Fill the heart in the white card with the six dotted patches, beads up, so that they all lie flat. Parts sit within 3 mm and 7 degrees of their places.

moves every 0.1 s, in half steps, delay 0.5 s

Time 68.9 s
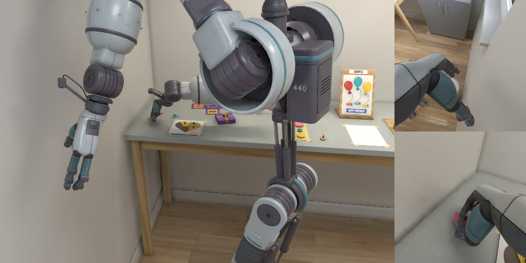C526 R440686661458590495488500599000t525544633i527572635m509555583e583633637 L413624456443580522473457586119t521514652i530370654m506370654e470475518

R524476490498462500500t501505498i501495498m500501497
R526480490498460500500
R526482490498460500500t501505498e533452525
R528484489498462500500m500500499e530452524
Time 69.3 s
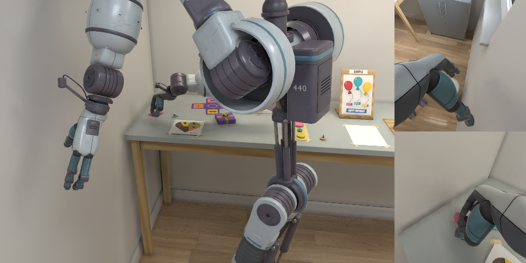C526 R443679660461591485463500593000t524544632i527572635m509555583e591625643 L413624456443580522473457586119t521514652i530370654m506370654e470475518

R530484489498462500500
R530488487498462499500
R530490487498462499500
R529494485498460500500
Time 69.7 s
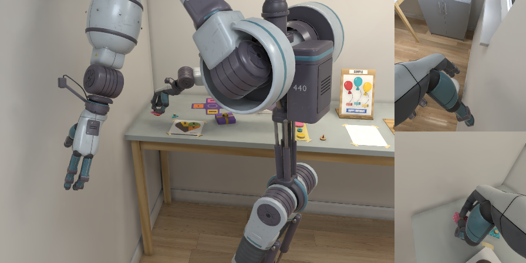C526 R448674657466591474439500579000t525545633i527572635m509556579e599617648 L413624456443580522473457586119t521514652i530370654m506370654e470475518

R532496486498460500500
R532498486498462499500
R529498485498462499500
R529502485498462500500
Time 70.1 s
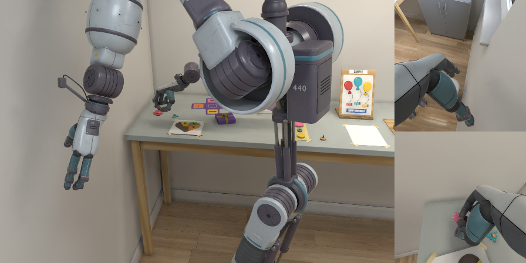C526 R455671654475591466420500560000t525545633i527572636m509556579e605608652 L413624456443580522473457586119t521514652i530370654m506370654e470475518

R529506485498462500500
R529508485498462499500
R529508485498460499500e487504499
R527512483498460499500
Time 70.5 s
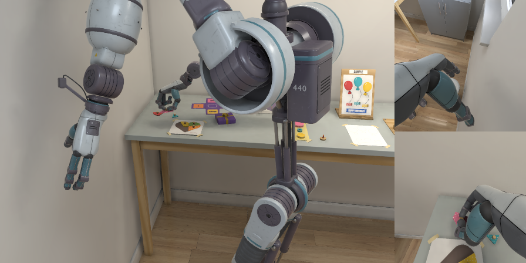C526 R462670651486591461406500535000t525545633i527571636m509556579e607604654 L413624456443580522473457586119t521514652i530370654m506370654e470475519

R527514483500462500500
R527518483500462498500
R525520486500462498500
R522522487498462499500
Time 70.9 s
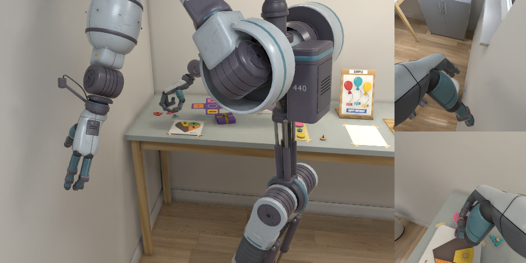C526 R468671648496591458400500508000t525545633i527572636m509556579e607605653 L413624456443580522473457586119t521514652i530370654m506370654e470475519

R522524487498462499500
R522524487500462498500
R522524487500462498500
R520524489500464498500e467504498
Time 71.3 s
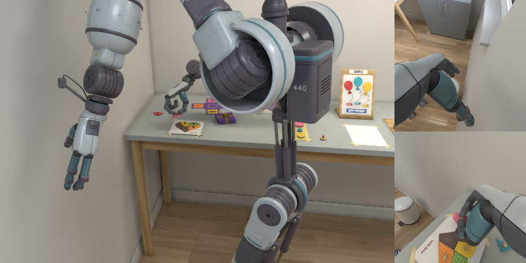C526 R475674644508591459402500480000t525545633i527571636m509556579e604607653 L413624456443580521473457586119t521514652i530370654m506370654e470475519

R514522490500470498500
R509520494502476500500
R505518495500480500500
R503514497500484498500t501504499i500497499
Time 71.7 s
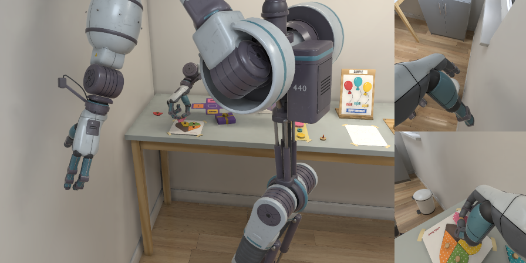C526 R480678642519590462411500454000t525545633i527572636m509556579e598610652 L413624456443580521473457586119t521514652i530370654m506370654e470475519

R500510500501490498500t501502499i500498499m500500501
Rm500499503
Rm500499504
R500500500
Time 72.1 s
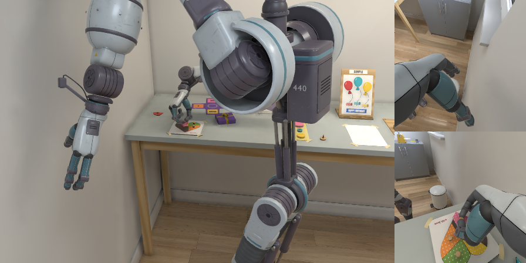C526 R484683640527591468424500435000t525545633i527572636m509556579e592612651 L413624456443580521473457586119t521514652i530370654m506370654e470475519

hold
hold
hold
hold
